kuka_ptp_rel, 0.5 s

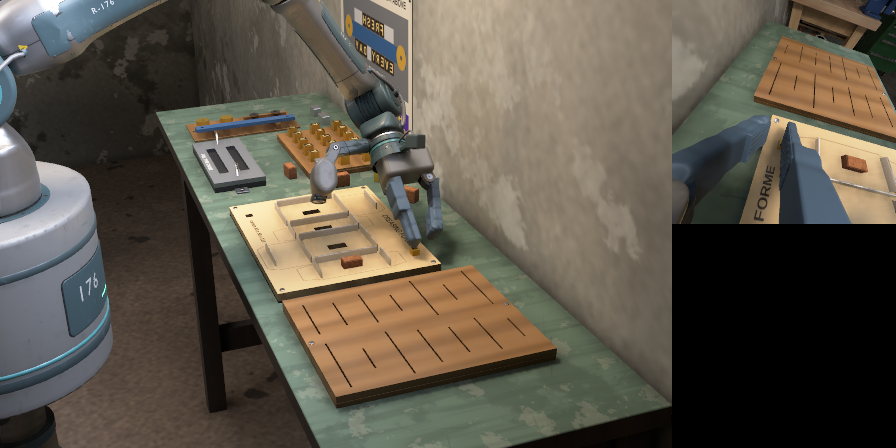R joints -34 63 82 -59 63 -39, 633 179 29, 33 -69 -64, -91 -42 0, 19. Torso joints 268. Base. Camera 681 -1115 651, -12 90 -42, 99 12 -3

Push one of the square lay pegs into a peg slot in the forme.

PTP_REL {A1 0.03, A2 -0.01, A3 -0.10, A4 0.03, A5 0.04, A6 -0.12}
